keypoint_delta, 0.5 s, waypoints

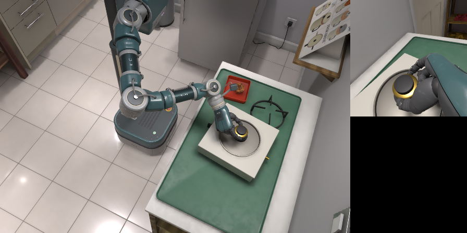R 306 1070 582, 73 67 -13, -17 0 -99, 34, tips 15 13 124, 15 79 125, 7 45 62, -10 43 55, -22 42 51. Base. Camera 1216, 3 85 52, 100 -3 0

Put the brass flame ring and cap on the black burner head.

R508506502498500486502500514t501519497i502480496m500500500r500499500l500500500 B500501499
